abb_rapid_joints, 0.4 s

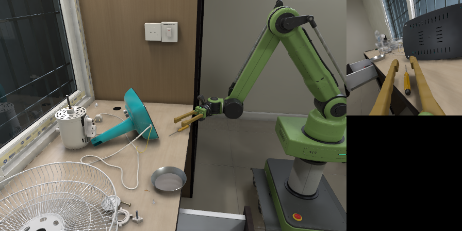R joints 89 40 158 91 51 90, 252 -745 50, 79 -62 1, -62 -79 -1, 33. Torso joints 14. Camera 1252 -644 606, -88 -12 -46, -13 99 0
MoveAbsJ [89.1,39.5,158.4,91.4,51.0,90.0], vmax, fine, tool0;
g_MoveTo 33.1;
Set_torso [14.4];

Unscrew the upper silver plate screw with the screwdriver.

MoveAbsJ [89.1,39.9,158.6,91.2,51.0,90.1], vmax, fine, tool0;
g_MoveTo 33.0;
